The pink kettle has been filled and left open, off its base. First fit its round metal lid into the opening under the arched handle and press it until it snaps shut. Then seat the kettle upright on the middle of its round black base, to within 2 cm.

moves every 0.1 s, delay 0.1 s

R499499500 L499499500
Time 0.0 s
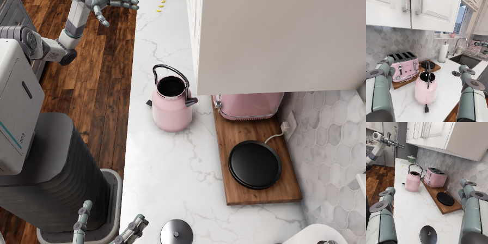C555 R462647293537509593589469467126t500425646i512574647m488574647e381714261 L445639464581507442442496418126t500575645i512426647m488426647e354717505

R502506501498501502500t500506500i500494500m500494500
R506518502496504505500t500512500i500489500m500489500
R511530504493506509500t500511500i500489500m500489500
R515539505490508511500t500509499i500490499m500490499
R517544505489509512500t500507500i500489500m500489500
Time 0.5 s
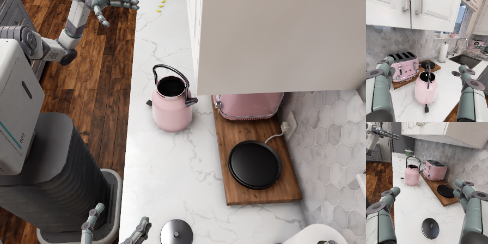C555 R466656294541519589590475464109t500437646i512562647m488562647e378715261 L445639464581507442442496418126t500575645i512426647m488426647e354717506

R518547505488509513500t500506500i500489500m500489500
R519547506488509514500t500506500i500488500m500488500
R519546506489510514500t500506500i500489500m500489500
R519547506489510513500t500507500i500489500m500489500
R518546505488510513500t500508500i500488500m500488500
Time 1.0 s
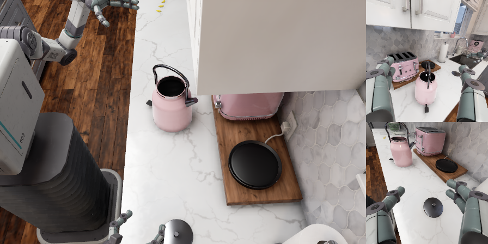C555 R476682297547547575588488453082t500446646i512545647m488545647e372712257 L445639464581507442442496418126t500575645i512426647m488426647e354717506

R519547506488510513500t500509500i500488500m500488500
R519547506489509513500t500509500i500488500m500488500
R519546506489509513500t500509500i500495500m500495500e513491496
R519545505488509513500t500509500i500495500m500495500e518493499
R517541505489509512500t500512500e520495501
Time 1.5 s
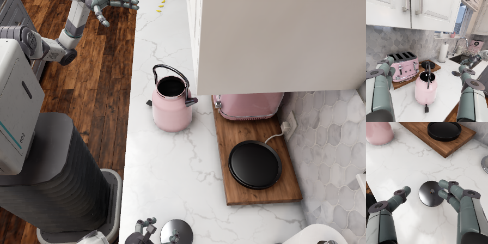C555 R487708300543571555581498441055t500459646i512531647m488531647e374707252 L445639464581507442442496418126t500575645i512426647m488426647e354717506

R514535504491508510500t500502499i500496499m500496499
R508522503494505506500t500510498i500490498m500490498
R503508502t500504500i500499500m500499500
Rt500508499i500497499m500497499
Rt500500501i500504501m500504501
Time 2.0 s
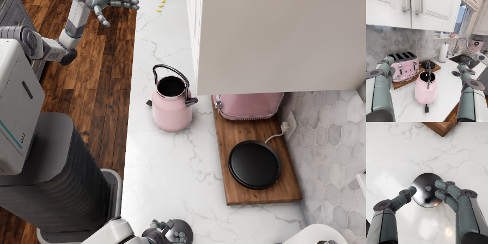C555 R492722301538582543575500434037t500471645i512525646m488525646e381705254 L445639464581507442442496418126t500575645i512426647m488426647e354717506

hold
hold
Ri500502500m500502500
R498497500
hold
hold
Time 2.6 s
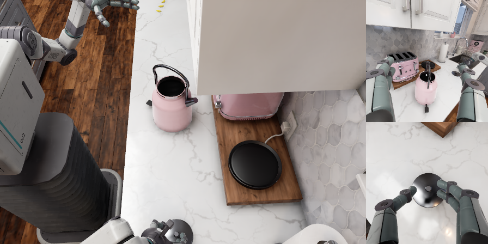C555 R492721301538582543575500434041t500470646i512528646m488528646e381705254 L445639464581507442442496418126t500575645i512426647m488426647e354717506

hold
R499500500t500501500
R500507501t500506500i500495500m500495500
R501515502
R502521502t500506500
R502521502t500504500i500495500m500495500
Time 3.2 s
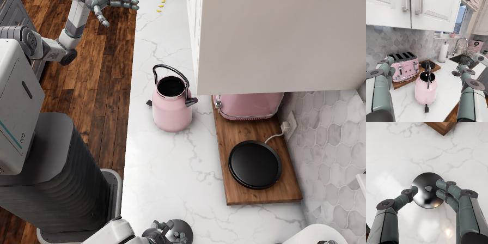C555 R492725301538582543575500434034t500475646i512525646m488525646e381706254 L445639464581507442442496418126t500575645i512426647m488426647e354717506

R501518502t500503499i500498500m500498500
R500512500t500508498i500494499m500494499
R499505500t500501500i500499500m500499500
Rt500504499i500497499m500497499
Rt500497501i500500501m500500501
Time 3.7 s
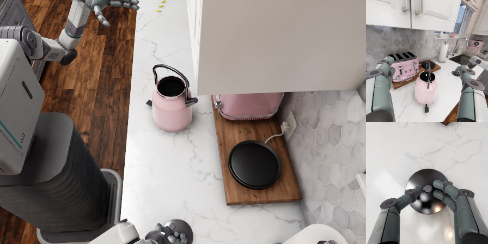C555 R493733302538582543575500434021t500482645i512520646m488520646e380709256 L445639464581507442442496418126t500575645i512426647m488426647e354717506

R499499500
Rt500501501i500499501m500499501
Rt500504500i500495500m500496500
Rt500505500i500494500m500495500
Rt500505500i500494500m500495500
Rt500505500i500494500m500495500
Rt500499500i500494500m500494500
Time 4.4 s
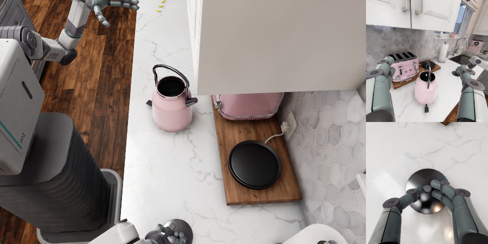C555 R493733302538582543575499434015t500484646i512515647m488517647e380709256 L445639464581507442442496418126t500575645i512426647m488426647e354717506

Rt500499500i500494500m500493500
Ri500499499m500493499
Rm500493499
Rm500493499
Rm500493499
Rm500493499
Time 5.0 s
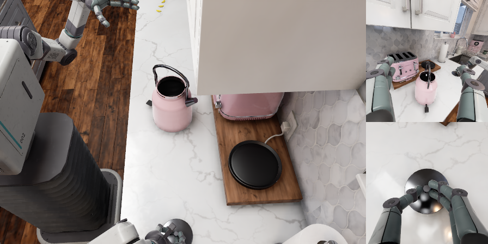C555 R493733302538582543575499434011t500483646i512511646m488511648e380709256 L445639464581507442442496418126t500575645i512426647m488426647e354717506

Rt500507498i500496499m500495498
Rt500513495i500492497m500491496
Rt500517492i500489495m500487493
Ri500490496m500487494
Ri500490496
Rt500515494
hold
R498499501
R498493504
R497485509
R495477519500499500500t500510496i500493497m500492497
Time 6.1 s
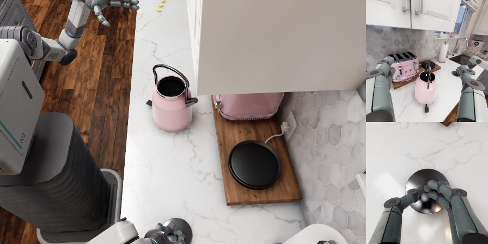C555 R493731303538582543575500434006t500486645i512509646m488509646e380709256 L445639464581507442442496418126t500575645i512426647m488426647e354717506

R493474529500498500500
R492472539500498500500
R491472545501497500500
R491472547501497500500
R491472547500497500500
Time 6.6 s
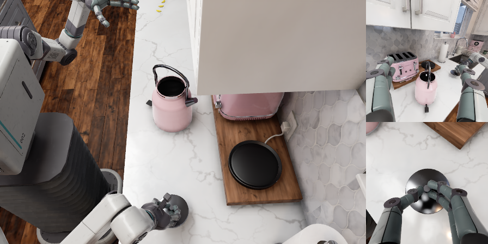C555 R489719321536582545577500437007t500486645i512510646m488509647e386709258 L445639464581507442442496418126t500575645i512426647m488426647e354717506

R491472549500497500500
R490472548501497500500
R490473548501496500500
R489472549501496500500
R489473549500496500500
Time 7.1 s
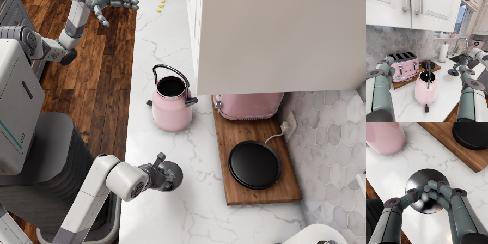C555 R484705347533582547581500442007t500486645i512510646m488509647e400709268 L445639464581507442442496418126t500575645i512426647m488426647e354717506

R489474548500496500500
R488474548501495500500
R488474548501495500500
R488474548500496500500 L498498499
R488476546500496500500
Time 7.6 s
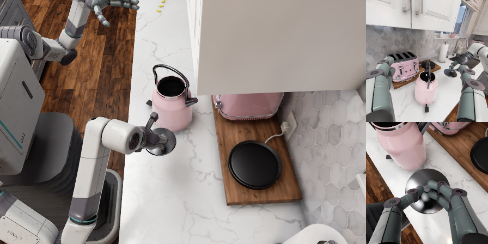C555 R478691373529582549585501448007t500486645i512510646m488509647e416707283 L445639464581507442442496418126t500575645i512426647m488426647e354717506

R490478545
R492479545501499500500e523482529
R494483542501502500500e522477522
R496486538501503500500e518480522
R497490531501503500500i500492497
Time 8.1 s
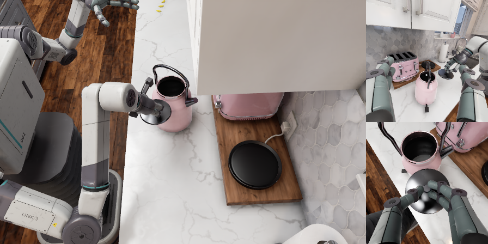C555 R474682397529582549586501449007t500486645i512510646m488509647e429698299 L445639465581507442442496418126t500575645i512426647m488426647e354717506

R498491523501503500500
R498495512
hold
hold
R499498498
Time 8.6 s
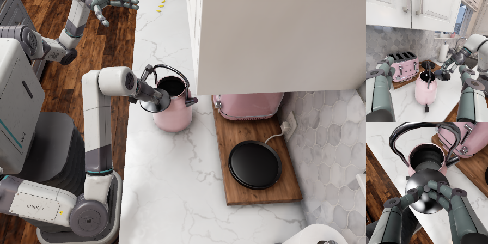C555 R474679405530582549584502446007t500486645i512509646m488509647e432694308 L445639465581507442442496418126t500575645i512426647m488426647e354717506

hold
hold
hold
R499498498
hold
hold
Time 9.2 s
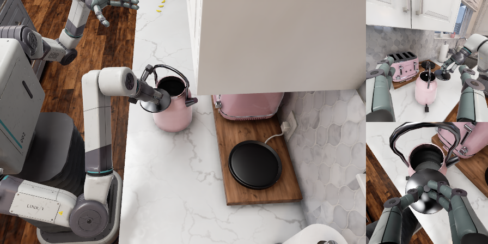C555 R474679405530582549584502446007t500486645i512509646m488509647e432694308 L445639465581507442442496418126t500575645i512426647m488426647e354717506

hold
R504500506
R510501515500500501500
R515502522
R518502526500500501500
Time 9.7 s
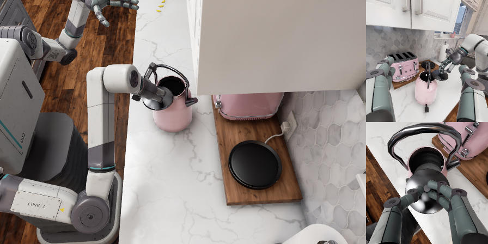C555 R477680409529582549584503446007t500486645i512509646m488509647e433693310 L444639464581507442442496418126t500575645i512426647m488426647e354717506

R518502526501500501500
R515501523t500512495i500491496m500491496
R512500519t500513494i500490496m500490496
R510499516t500512495i500491496m500491496
R507499512500500500500t500510496i500492497m500492497
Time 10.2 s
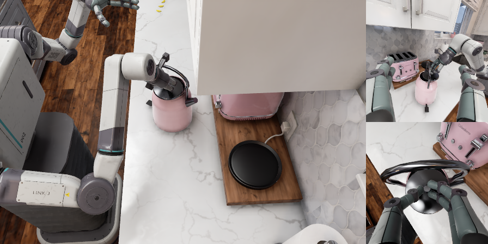C555 R485681422528582549584504446006t500486645i512509646m488509647e436689321 L445639464581507442442496418126t500575645i512426647m488426647e354717506

R505501509499500501500
R502503505498500502500
R501504502497501502500
R500504500497501501500
R499506500498500501500t500512495i500492497
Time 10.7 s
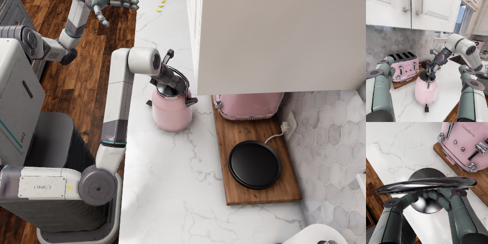C555 R488683426526585546584504446007t500485646i512509646m488509647e437686326 L444639464581507442442496418126t500575645i512426647m488426647e354717506

R500508499t500513494i500491496m500491496
R500509499t500515494i500490496m500490496
Ri500489496m500489496
Rt500516493i500490496m500490496
R500505499
R500502499
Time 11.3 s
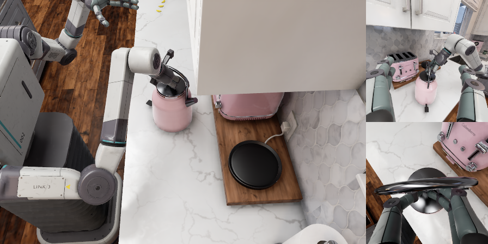C555 R488683426526585546584504446006t500485645i512508645m488508646e437686327 L444639464581507442442496418126t500575645i512426647m488426647e354717506

R500501499
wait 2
R499498499
hold
R499499499
hold
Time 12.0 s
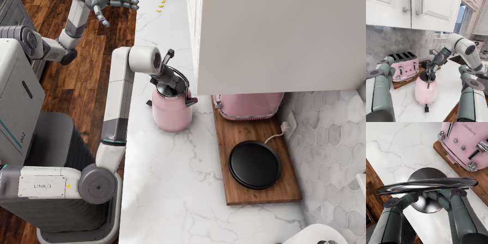C555 R488683426525586545584504446006t500485645i512509645m488508646e437685327 L445639464581507442442496418126t500575645i512426647m488426647e354717506

R499498499
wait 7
Rt500512495i500492497m500492497
Rt500505498i500497499m500497499
Rt500499500i500501500m500501500
Rt500499500i500501500
Rt500498500i500502500m500502500
Rt500498500i500502500m500502500
Rt500495500i500506500m500507500
Rt500492499i500511500m500514499
Rt500494500i500510501m500513500
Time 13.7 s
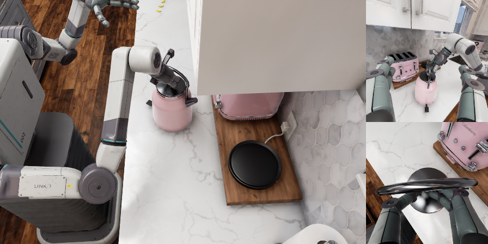C555 R488683426525585545584504446014t500481646i512512646m488512647e437685327 L445639464581507442442496418126t500575645i512426647m488426647e354717506

Rt500498500m500507500
hold
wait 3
R498499498
hold
R499499498
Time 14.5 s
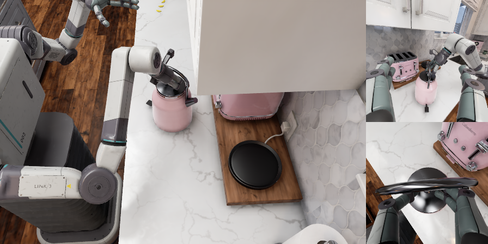C555 R487683426525586545584504446029t500477645i512522647m488523647e437685327 L445639464581507442442496418126t500575645i512426647m488426647e354717506

hold
hold
R496496494t500498500i500503500m500502500 L503502494502498503500t500498500i500502500m500502500
R493493489t500492500i500508500m500507500 L508505489504496507500t500492500i500508500m500508500
R489487482i500508500 L513507484506495510500t500488500i500512500m500512500
R486482476500501500500 L516509480508493513500t500489500i500511500m500511500
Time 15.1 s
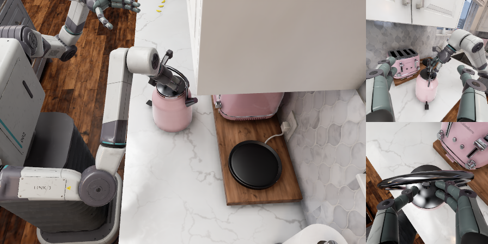C555 R486682423525585545584504446037t500472646i512526647m488527647e437686325 L447641462583515445445496416121t500570646i512432647m488432647e354714509

R484479469500502499500 L518510479509492514500t500491500i500511500m500511500
R483478464500503499500e502495473 L518510479509492514500t500493500i500511500m500511500
R486482464500503499500e504487464 L516509481508493512500t500495500i500511500m500511500
R490485466500503500500e503482460 L514508482507494511500t500495500i500511500m500511500e510438522
R492489468500502500500e500487466 L512507485506495510500t500494500i500511500m500511500e511442515
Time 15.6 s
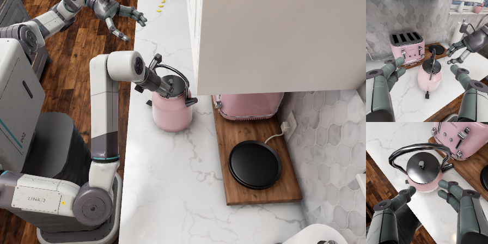C555 R479672407529585544581503442044t500469645i512530647m488530647e437685313 L457647452582542461458497409091t500557646i512449647m488449647e358685527

R495491474500502500500e498495478 L509505489504496507500t500492500i500511500m500511500e511456508
R496495478e497498482 L507505493503497506500t500491500i500512500m500512500
R498496482500501500500e497494481 L506504494502497505500t500491500i500512500m500512500
R498495482500501500500e497490478 L506503493503497505500t500491500i500505500m500505500
R498496481500502500500e497493481 L506504490503498505500t500492500i500505500m500505500
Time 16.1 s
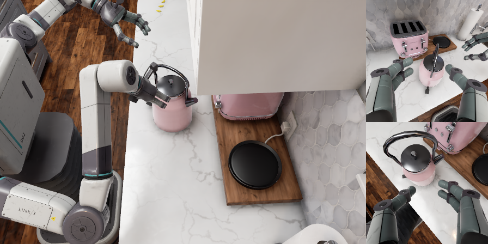C555 R478669395531585544580503439044t500469645i512530647m488530647e437680299 L462651448578554469465498406063t500545646i512466647m488466647e365665530

R499495476500502499500 L509503488504497506500t500491500i500503500m500503500
R498494464500503499500 L516505481505496509500t500499499i500502499m500502499
R497492453500504499500 L524507472506495510500t500492498i500508498m500508498e565499469
R497490447501504499500e483497461 L530507466507495510500t500497500i500501500m500501500
R497491452501504499500e481488457 L529504467506495508500t500495500
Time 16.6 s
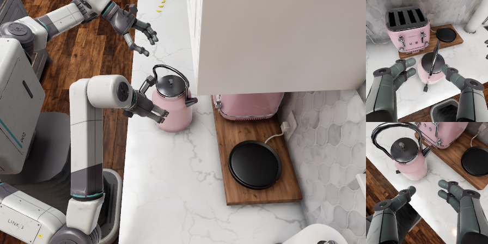C555 R477667378534584542576502435044t500469645i512530647m488530647e432679285 L471655440571567479471501404047t500535645i512472646m488472646e391670520

R497492460500504499500e482488464 L525503471504496506500t500497500i500501500m500501500
R497493471 L519502479503497504500t500498500i500499500m500499500
R497496486 L509501490
R498498497
hold
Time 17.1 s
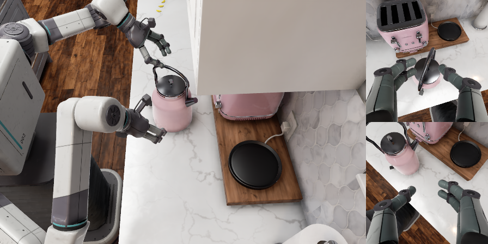C555 R477664362537583541573501432044t500469645i512530647m488530647e425676270 L482657429565575487476504403044t500532645i512471646m488471646e411667506

hold
hold
L499498499
L499497499
R499499500 L498497499
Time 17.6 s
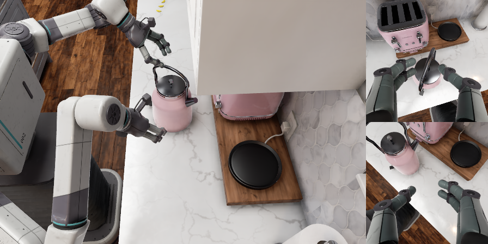C555 R477664362537584541573501432044t500469645i512530647m488530647e425676270 L482657429566574487476504403045t500532645i512470646m488470646e411667506

hold
hold
hold
R499499500 L500505500t500496500i500503500m500503500
L502511500t500495500i500505500m500505500
L504518500
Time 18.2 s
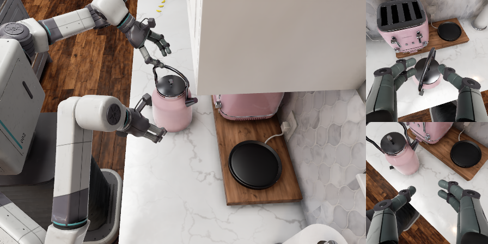C555 R477664362537584541573501432044t500469645i512530647m488530647e425676270 L482658429566574487476504403042t500530645i512471646m488471646e410667506

L505521500t500495500i500504500m500504500
L504523499t500496500i500504500m500504500
L504523499t500500501i500500501m500500501
L504519499t500495498i500504499m500504499
L503515500t500498500i500502500m500502500
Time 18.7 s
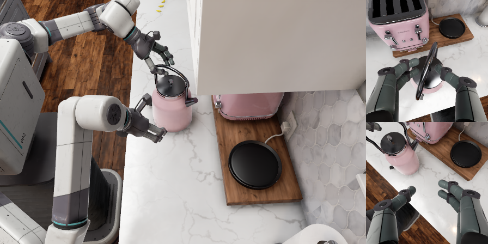C555 R477664362537584541573501432044t500469645i512530647m488530647e425676270 L485670429566574487476504403032t500525646i512476647m488476647e408672508

L501508500t500495499i500504499m500504499
Lt500491497i500507498m500507498
Lt500499500i500501500m500501500
Lt500503501i500498501m500498501
Lt500502502i500499501m500499501
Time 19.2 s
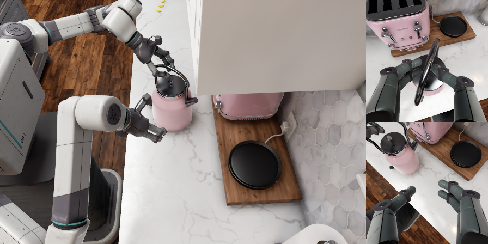C555 R477664362537584541573501432044t500469645i512530647m488530647e425676270 L486674429566574487476504403020t500518644i512481645m488481645e406674508

Lt500498501i500503501m500503501
hold
Lt500496500i500504500m500504500
Lt500496500i500505500m500505500
Lt500496500i500505500m500505500
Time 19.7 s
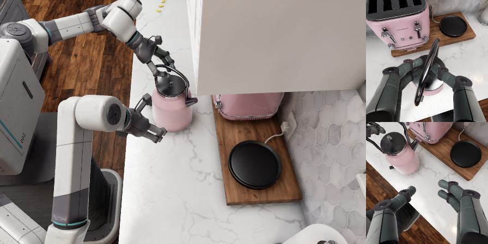C555 R477664362537584541573501432044t500469645i512530647m488530647e425676270 L486673429566574487476504403016t500517645i512484647m488484647e406674508

Lt500496500i500505500m500505500
Lt500496500i500505500m500505500
Lt500496500i500505500m500505500
Lt500496500i500505500m500505500
Lt500496500i500505500m500505500
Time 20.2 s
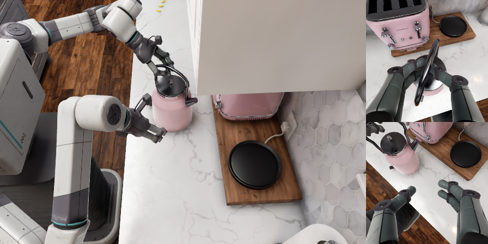C555 R477664362537584541573501432044t500469645i512530647m488530647e425676270 L486673429566574487476504403003t500511645i512491647m488491647e406674508

Lt500496500i500504500m500504500
Lt500499499i500502499m500502499
Lt500491496i500508497m500508497
Lt500483491i500514493m500514493
Lt500478487i500518490m500518490
Lt500485492i500512494m500512494
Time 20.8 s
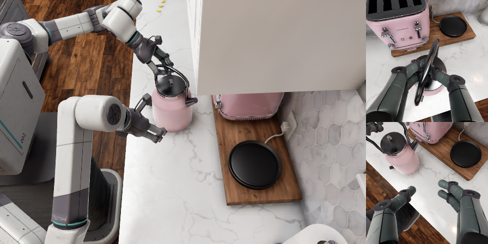C555 R477664362537584541573501432044t500469645i512530647m488530647e425676270 L486673429566574487476504403000t500504644i512498646m488498646e406674508

Lt500492496i500507497m500507497
L499495500t500499500i500501500m500501500
L499492500t500503501i500499501m500499501
L499488499i500499500m500499500
L498485499t500501500
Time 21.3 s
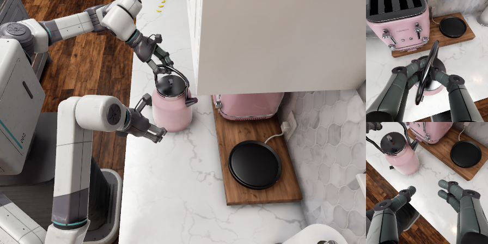C555 R477664362537584541573501432044t500469645i512530647m488530647e425676270 L486672429566574487476504403000t500505644i512497646m488497646e407673508

L499481499500500498500t500492496i500507496m500506497
L500476497499500497500t500482490i500517491m500513493
L501472493498501496500t500474484i500522488m500517491
L501467488497502494500
R497498499 L503469483497502492500t500475485i500523488
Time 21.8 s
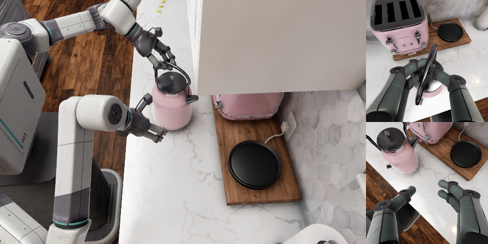C555 R477664362537584541573501432044t500469645i512530647m488530647e425676270 L487664427568572485475503403000t500508645i512493647m488501644e410671506

L506474479496502491500t500476486
L510479474495503489500
L514483470495504488500
L516487465494504486500
L519490461493505484500e510516482
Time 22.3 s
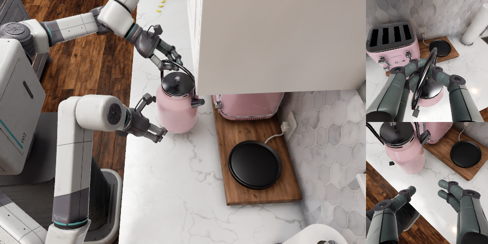C555 R477664362537584541573501432044t500469645i512530647m488530647e425676270 L494654414578558477471501404000t500507645i512492648m488502644e415670501

L522493459493505484500
L526496459494504484500i500524487
L530497460494504485500
L533497463494504487500i500523488
L536497465495504488500
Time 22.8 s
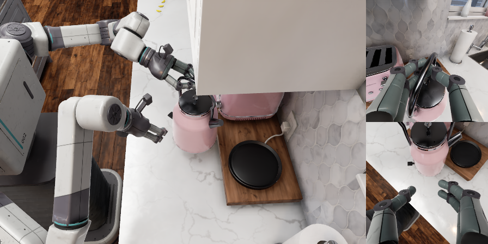C555 R477664362537584541573501432044t500469645i512530647m488530647e425676270 L510653393588533465464500407000t500505644i512492648m488502644e421677489

L538496468496503489500
L541496472496502491500
L545495474497502492500
L547495477498502494500
L546494479498501495500
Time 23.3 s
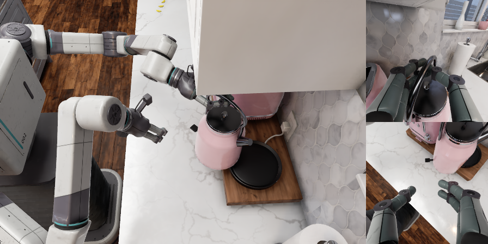C555 R477664362537584541573501432044t500469645i512530647m488530647e425676270 L534654377590518460459500409000t500505644i512492648m488502644e428678473

L543493482498501496500
L540494484498501496500
L534493487
L527492489499501497500
L522491491499501497500
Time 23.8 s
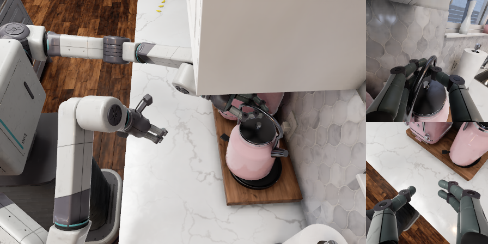C555 R478664362537584541573501432044t500469645i512530647m488530647e425676270 L557655368590514459458500409000t500505644i512493648m488502644e434670455

L518492493
L512492495499500498500
L507491497
L501492499499500498500
hold
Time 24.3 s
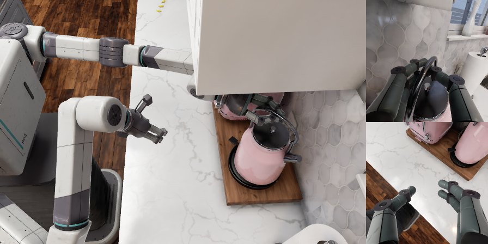C555 R477664362537583541573501432044t500469645i512530647m488530647e425676270 L567655364590511458458501409000t500504644i512494647m488502644e435661441

hold
hold
hold
L494495503
L493496504
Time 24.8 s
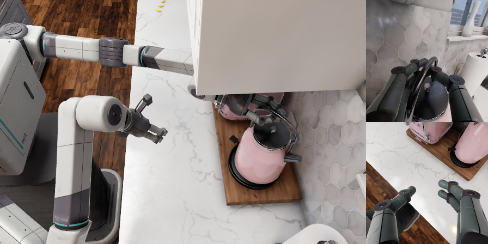C555 R477664362537584541573501432044t500469645i512530647m488530647e425676270 L567654364590511458458501409000t500504644i512495647m488502644e435662442

L492497506
L492498506
L492499505
L493499504
L494500502
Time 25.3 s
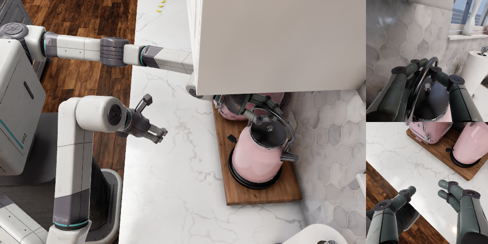C555 R477664362537584541573501432044t500469645i512530647m488530647e425676270 L565656367590511458458501409000t500504644i512495647m488502644e435664445

L495502501
L495503500499501500500
L496503500499503500500
L497505500500504500500
L497506500500504500500
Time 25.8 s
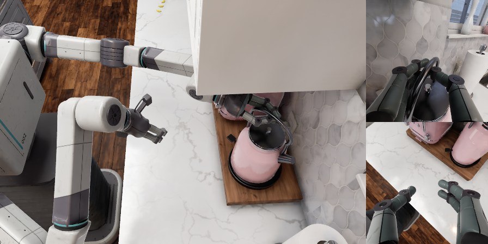C555 R477664362537583541573501432044t500469645i512530647m488530647e425676270 L565658366589510456455500411000t500503643i512497646m488501644e435665445

L497508499500505500500
L497508500500505501500
L497507501501504501500
L495507500
hold
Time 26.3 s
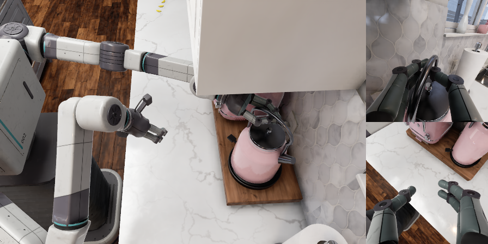C555 R477664362537584541573501432044t500469645i512530647m488530647e425676270 L566660366586510449449500414000t500502643i512498646m488501644e435667443

hold
L495502502t500482489i500515492m500513493
L495501503t500495495i500502497m500501498
L494500504t500518502i500478502m500481503
L493499505t500532503i500463502m500465503
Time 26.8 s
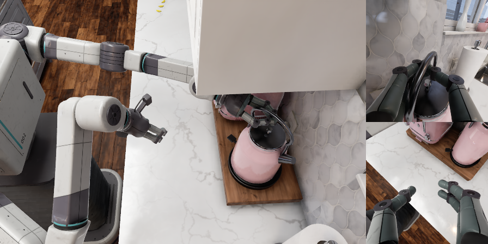C555 R477664362537583541573501432044t500469645i512530647m488530647e425676270 L565662366585511449448500414000t500503643i512498645m488499644e434669443

L488497510t500537503i500467502m500459502
L483495515t500527501i500475500m500472500
L478494521i500488499
L473494523t500505500m500496500
L467494525t500501500
